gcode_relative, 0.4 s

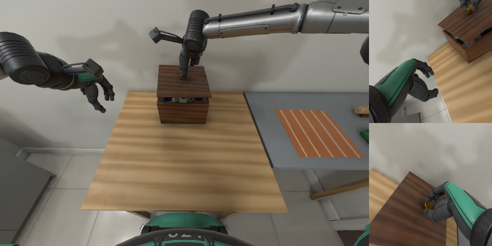R 623 1 195, 8 9 -99, 100 -2 8, 16, tips 14 28 124, 25 60 126, 6 59 125, -10 43 56, -22 42 51. L 460 255 189, -1 0 -100, -100 2 1, 40, tips 15 -20 124, 24 -74 125, 7 -75 125, -10 -40 66, -22 -39 60. Base. Head 0 45. Camera 130 0 501, 62 0 -78, 0 -100 0

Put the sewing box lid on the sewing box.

T1 G91 G1 X2.5 Y1.6 Z-10.0 A1.5 B-1.9 C-3.0 S1.1
